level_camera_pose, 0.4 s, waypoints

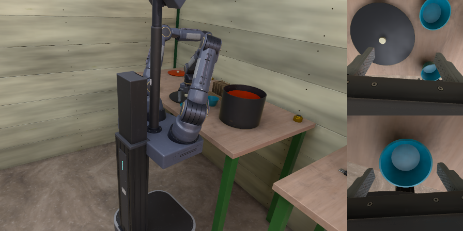R 129 603 1441, 0 100 -1, 85 0 -53, 110. L 227 434 1646, 0 100 0, 47 0 -88, 105. Base. Camera 681, 3 44 90, 100 -6 0
R532651610500600499585500447110 L557609661500600500547500412105 B500500500

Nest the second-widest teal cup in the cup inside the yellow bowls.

R532656610500600499585500447110 L557609662
